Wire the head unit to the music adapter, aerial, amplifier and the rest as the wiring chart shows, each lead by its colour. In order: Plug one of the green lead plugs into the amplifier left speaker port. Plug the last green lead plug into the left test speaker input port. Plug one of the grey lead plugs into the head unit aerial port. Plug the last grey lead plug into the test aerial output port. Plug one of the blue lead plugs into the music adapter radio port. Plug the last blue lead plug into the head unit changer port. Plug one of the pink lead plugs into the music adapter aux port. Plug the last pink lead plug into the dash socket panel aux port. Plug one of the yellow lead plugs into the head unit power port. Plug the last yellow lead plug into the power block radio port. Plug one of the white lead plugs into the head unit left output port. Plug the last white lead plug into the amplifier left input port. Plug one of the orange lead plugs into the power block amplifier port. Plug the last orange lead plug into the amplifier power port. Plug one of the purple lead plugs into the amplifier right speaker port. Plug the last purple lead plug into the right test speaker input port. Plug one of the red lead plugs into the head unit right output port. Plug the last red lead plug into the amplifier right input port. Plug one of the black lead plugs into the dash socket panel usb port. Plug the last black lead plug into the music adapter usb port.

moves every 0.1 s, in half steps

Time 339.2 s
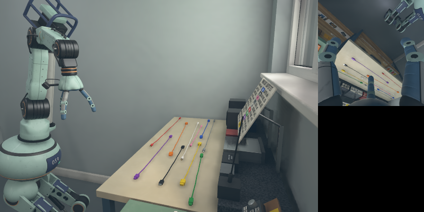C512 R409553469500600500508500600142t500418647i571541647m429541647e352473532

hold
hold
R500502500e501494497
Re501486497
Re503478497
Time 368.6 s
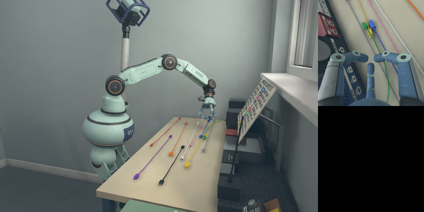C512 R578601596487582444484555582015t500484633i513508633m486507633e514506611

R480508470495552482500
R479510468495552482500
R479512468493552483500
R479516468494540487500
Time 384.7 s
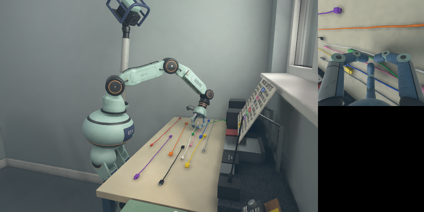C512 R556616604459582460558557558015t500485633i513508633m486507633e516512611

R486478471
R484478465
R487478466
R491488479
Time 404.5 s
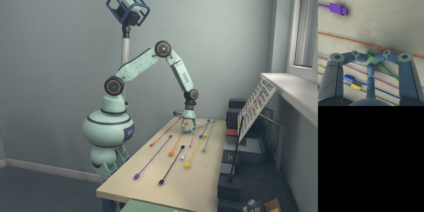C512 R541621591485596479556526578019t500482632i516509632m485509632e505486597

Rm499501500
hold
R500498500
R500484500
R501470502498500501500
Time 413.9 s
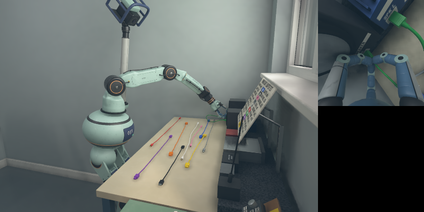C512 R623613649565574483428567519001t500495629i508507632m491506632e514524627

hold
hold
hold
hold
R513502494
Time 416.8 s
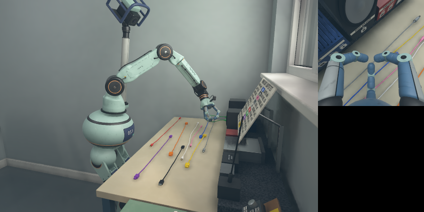C512 R581600582520579443402521495015t500485633i514508632m487508632e507490605

R453500390494504538500
R454500391497502535500
R453500390499502534500
R454504391502502532500
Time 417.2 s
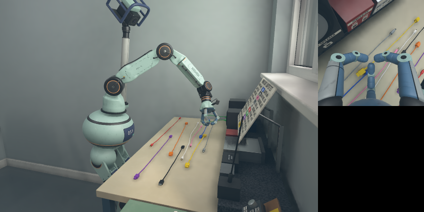C512 R570600558498581441400495496015t500485633i514508632m487508632e508490593

R455510393505502530500
R460518407506502527500
R465526418505502523500
R472536432507502517500
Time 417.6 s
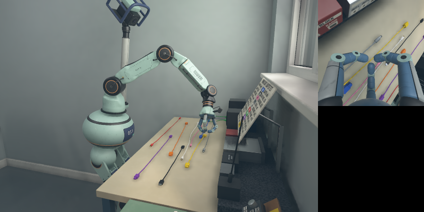C512 R562605538482582446403476497015t500485633i514508632m487508632e509494581

R476540446504502514500
R482540462503500508500
R490534473
R493518486500500500500
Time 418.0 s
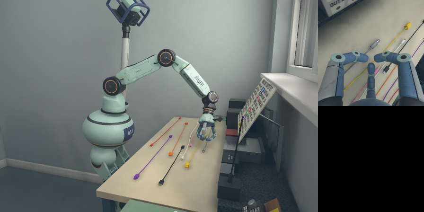C512 R558613530477582448404471497015t500485633i514508632m487508632e511500575

hold
hold
R501500502
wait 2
R498510487
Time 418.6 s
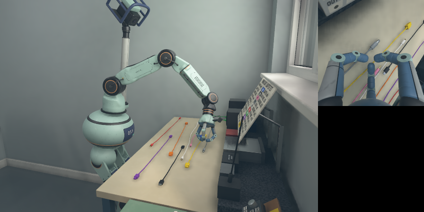C512 R558613530478582448404472497015t500485633i514508632m487508632e512500575

R495522474
R493526468
R493524471498502501500
R495524482
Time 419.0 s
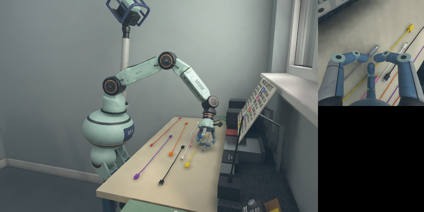C512 R557617525477582448404471497015t500485633i514508632m487508632e513504571

R498522489
R497518495
R499512498t500505500i496497500m504497500
R500508500
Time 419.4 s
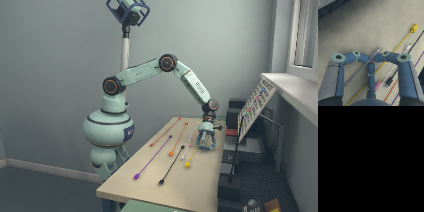C512 R556621523477582447404471498014t500485632i513508633m487508632e513507570

R500508500t500504500i500499500m504497500
R500510500t500502500i501500500m504497500
Rt500500499i499499499m501499499
Rt500503498i494496497m503497497
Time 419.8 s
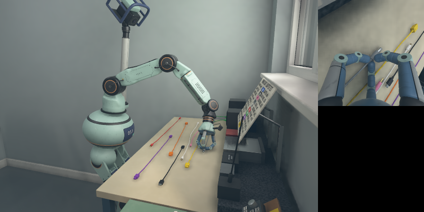C512 R556622523477582447404471498009t500489632i514508632m492506632e514507570

Ri493496497m503497497
R499508498
hold
R499506498
R499492498500500500500
R500474500499500498500
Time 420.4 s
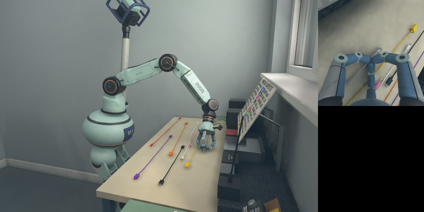C512 R556621523477582447404471498006t500489632i511506631m492506632e513507570

R499456498495498496500t500503498m504497497
R499446498492492496500t500504498i497498499m505496496
R498452497484476498500t500505497i496498498
R494462494475460502500m506496496
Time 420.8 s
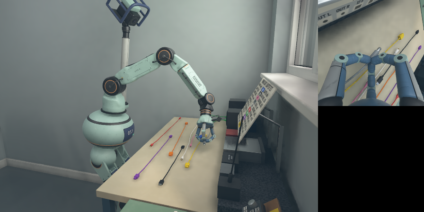C512 R556610521487577437405473488002t500490632i507504629m492506632e510497573

R493468493472454502500t500505497i498499499m507495495
R493468490476452499500
R492472484482452498500
R487478477487454499500
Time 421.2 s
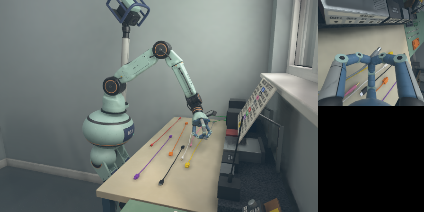C512 R555604519509566426412470462002t500491632i507504629m492506632e505488575

R487486473493458497500
R487492470498460497500
R487496470501462497500
R487498470503464498500m506495495
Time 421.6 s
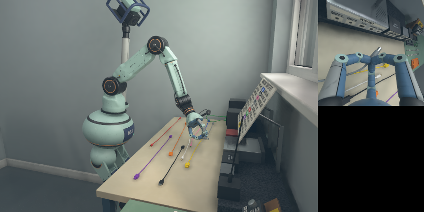C512 R553602512535564432429471436002t500491632i507504629m492506632e499482568

R488500467505466497500i498499499m507494495
R488502467508468497500t500506496i497498498m508494494
R488502467508468502500t500505497i498499499m507494495
R488502467508470502500t500506496i497498498m508494494
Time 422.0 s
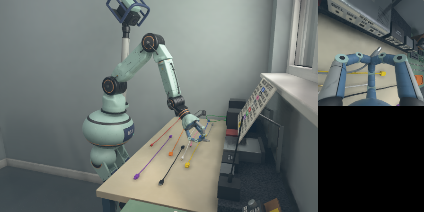C512 R551602505550568446446475419001t500491632i507504629m493506633e492480559

R487504470508470504500i496498498m509493493
R489506469506470506500m508494494
R492506467506470508500t500507496m509493493
R495510467502470511500t500506496m508494494
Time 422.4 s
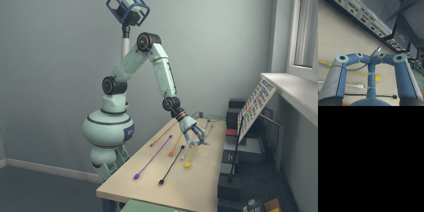C512 R549603499557573461467477409001t500491633i506504629m493506633e487480551

R502512467499468513500t500507496m509493493
R512514471496466515500t500505497i498499499m507494495
R521518474494466516500m507494494
R531520477492470513500i497498499
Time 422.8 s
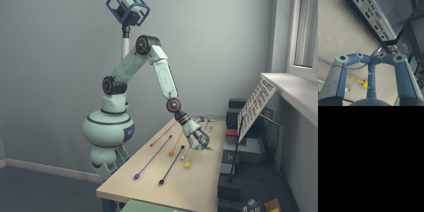C512 R552607493557578472493471404001t500491633i506504630m493506633e486484544

R532518483493480507500m507494494
R531516489
R518508495499498498500
R506502498499498498500
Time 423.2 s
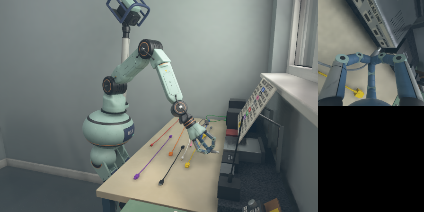C512 R558610491557578474499469405001t500491633i506503630m493506633e489489542

hold
hold
hold
R504502499499500498500
R507504500498500494500
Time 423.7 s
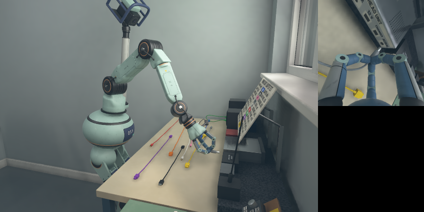C512 R558610491558577474500468405001t500491633i506503630m493506633e489489542

R510504501497500492500
R510504501497500495500
R512504499497498495500
R509506499498498494500
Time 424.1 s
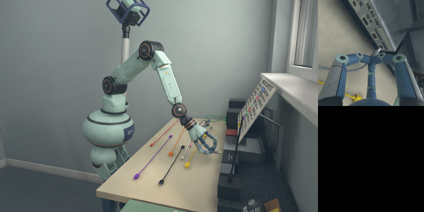C512 R560611491561574473499467406001t500491633i506503630m493506633e490491541

R505506497
R504504495499500498500
R504502495
R504502495
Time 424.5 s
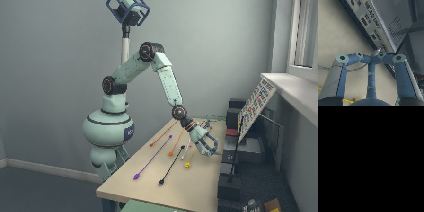C512 R562612490563573472498466406001t500491633i506503630m493506633e491493540

R502504496
R501504497
R501502497
R503502498
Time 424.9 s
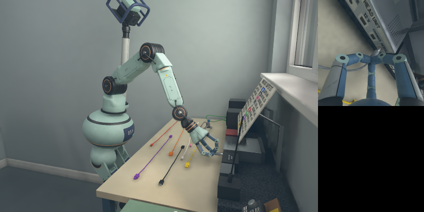C512 R562612489563573472498466406001t500491633i506503630m493506633e491494540

R506502498
R508500497
R509498496
R514498496t500506496i497498498m508494494
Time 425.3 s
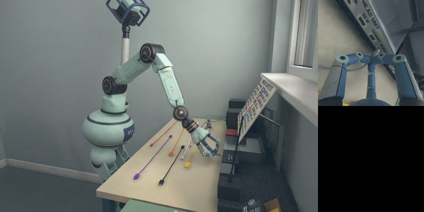C512 R563613489563573473498466406001t500491633i506503630m492506633e491494540

R517498496t500507495i496498497m509493493
R516498494t500508495i495497497m510493492
R517498493i495497497
R520500494
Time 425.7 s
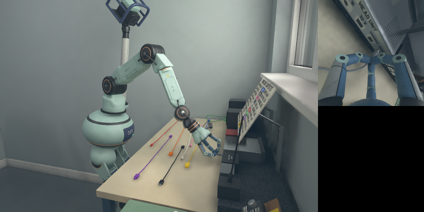C512 R565613488563573473498466406001t500491633i506503630m492506633e492495540

R522500493
R523502492
R523502492
R502502499500500500500
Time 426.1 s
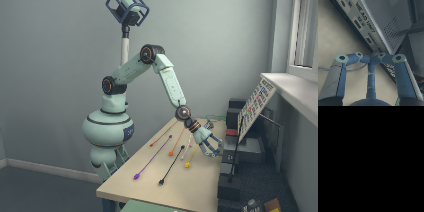C512 R566613488562573473498466406001t500490633i506503629m492505633e492496540

R503500501
hold
hold
hold
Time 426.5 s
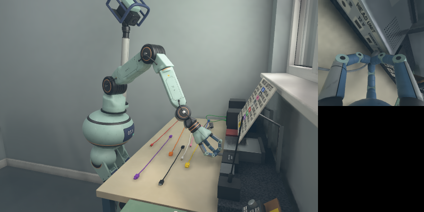C512 R565612488562573473498466406001t500491633i506503630m492506633e492495540

hold
R513500498
R518500495
R511500498499500498500t500504496i498499498m507495494
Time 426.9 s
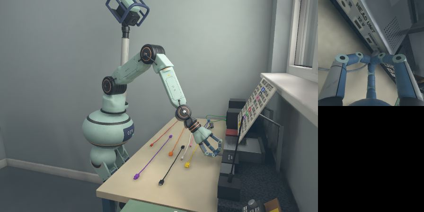C512 R565612488562573472498466406001t500491633i506503630m492506633e492495540

R503500501t500498498i504502501m500499497
R501502502t500494500i507504503m495502499
Rt500494501i508505504m494502500
R497498502i508505504m494502501
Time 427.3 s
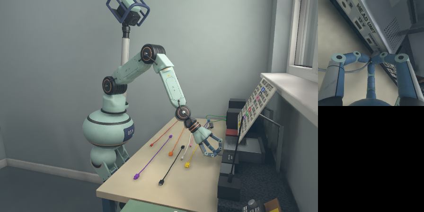C512 R565612488563573472498466406011t500485633i510506630m488507632e492495540

R495494503i508504504m497501501
R489486505i504502502
R480476506i499500500m501500500
R466460510500496500500
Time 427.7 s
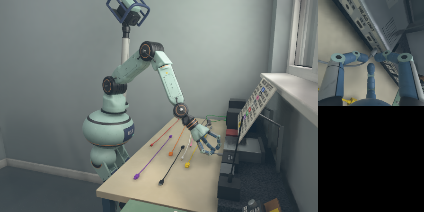C512 R562608489563573472498466406016t500484633i515509633m486508633e490491541

R458450523501488502500
R472456555501478502500i499499500
R497470586502468503500
R519484605501458504500
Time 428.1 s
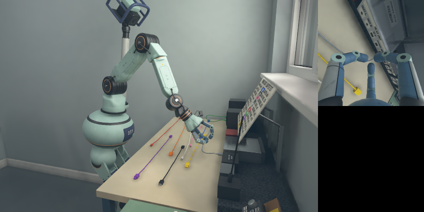C512 R558600503566574485517466408015t500484633i513508633m487508633e485481546

R531494616501452504500
R535500618502450506500
R537502622502448506500
R538502619501448504500
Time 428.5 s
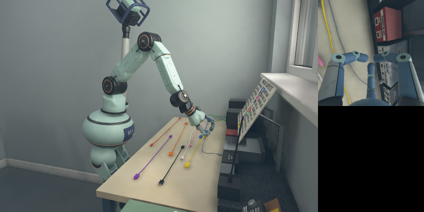C512 R564599527565576506547467418015t500484633i513508633m487508633e487479553

R538500619501446504500
R540500618501444504500
R539502620499444506500
R538502619499446506500
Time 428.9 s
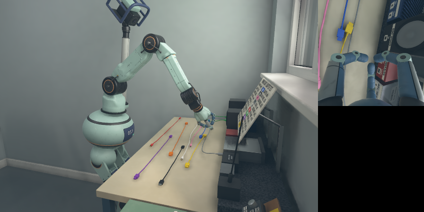C512 R573600557552579532580469448015t500484633i513508633m487508633e493480560

R540500618498448504500
R539502616498450504500
R539506616499452503500
R536514605498458501500
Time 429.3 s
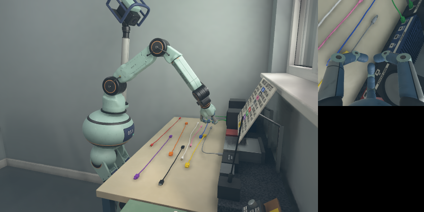C512 R581601583535581547594470481015t500484633i513508633m487508633e501485569

R531524594498464501500
R524532575498472501500
R518538560498478501500
R514538543500486500500
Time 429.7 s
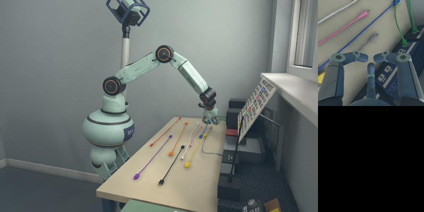C512 R585608599524582552596471501015t500484633i513508633m487508633e509494576

R511534531
R506520516
hold
hold
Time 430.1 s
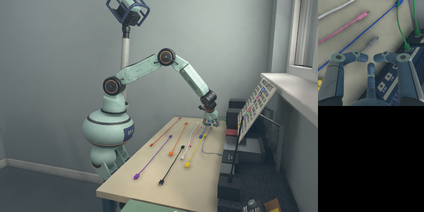C512 R586612602524582553596471502015t500484633i513508633m487508633e511499578

hold
R498512516500502500500
R498524533500504500500
R498530540500504500500
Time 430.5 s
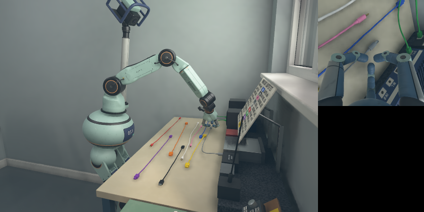C512 R586615606525582552596471500015t500484633i513508633m487508633e512499580

R495528537500504500500
R498526526
R502522513
R503518505
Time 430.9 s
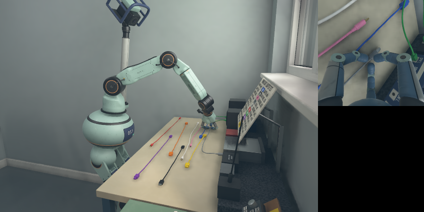C512 R586621611525582552596471499015t500484633i513508633m487508633e514503583

R501514502t500505500i495497500m504497500
R500508500
R502508499t500505500i495497500m504497500
R502510499t500505500i500500499m500500499
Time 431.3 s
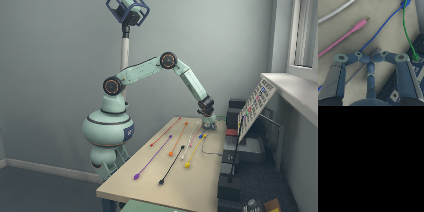C512 R586621611525582552596471499008t500489633i512506633m490506633e514504583

R500512500t500505500i499500499m500500499
Rt500502498i495497497m504498497
R503510501t500502497i493495496m506496496
Rm506496497
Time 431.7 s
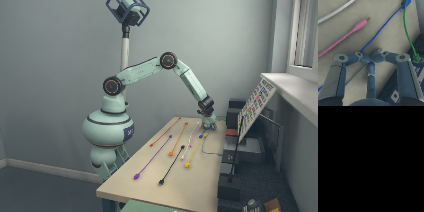C512 R586621611525582552596471499007t500490632i512507632m490506632e514504583

Ri493496497
R502506499
R500490500
R500470500
R498448497502502499500t500504497i495498498m506496495
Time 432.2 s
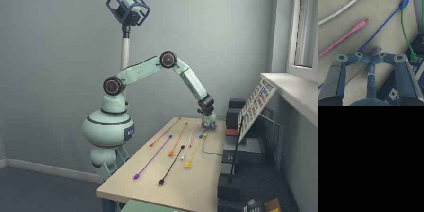C512 R586620611525582552596471499003t500490632i507504630m491506633e513501583

R495438489500504500500t500505497i497498498m506496495
R490432471500510500500
R482434447502514499500
R470456419502518499500i497499499
